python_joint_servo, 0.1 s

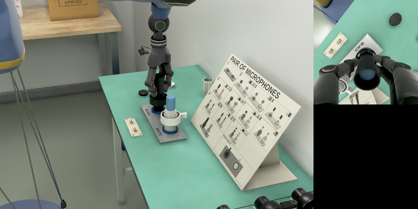R joints 92 39 -110 117 -73 -7 130, 636 -174 911, -1 1 -100, 81 59 0, 36, tips 0 -30 177, 15 28 178, -15 29 178. Torso joints 796. Base. Camera 137 -1417 1576, 32 82 -48, 93 -37 0
arm.servo_j([1.598, 0.687, -1.914, 2.040, -1.268, -0.123, 2.276])
arm.gripper.move(0.036)
arm.move_thumb(0.000, -0.030, 0.177)
arm.move_index(0.015, 0.028, 0.178)
arm.move_middle(-0.015, 0.029, 0.178)
torso.move(0.796)
base.move(0.000, 0.000, 0.000)

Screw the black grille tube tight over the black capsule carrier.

arm.servo_j([1.601, 0.685, -1.923, 2.040, -1.258, -0.124, 2.476])
arm.gripper.move(0.032)
arm.move_thumb(0.000, -0.028, 0.177)
arm.move_index(0.015, 0.026, 0.178)
arm.move_middle(-0.015, 0.027, 0.178)
torso.move(0.798)
